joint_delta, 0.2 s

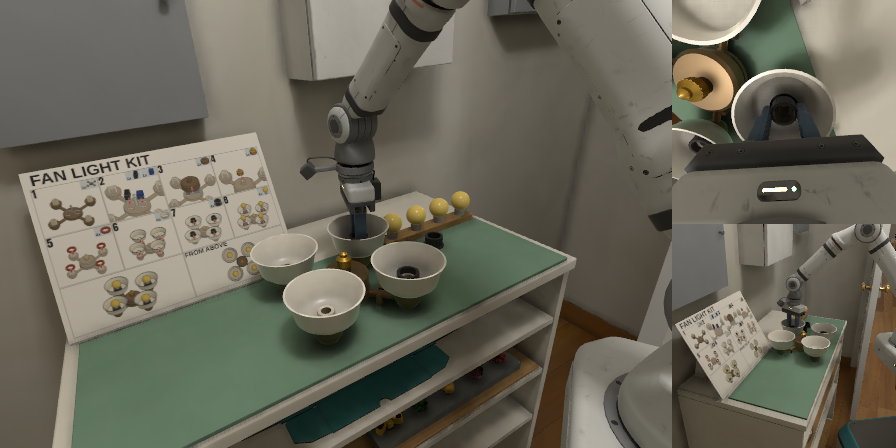R joints 23 33 103 0 44 117, 551 -214 76, 0 -1 -100, 64 -77 0, 35. Torso joints 491. Base. Camera 216 378 429, 49 -76 -43, -85 -52 -7

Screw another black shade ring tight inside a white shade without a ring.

R501499504503492798490 B500500500
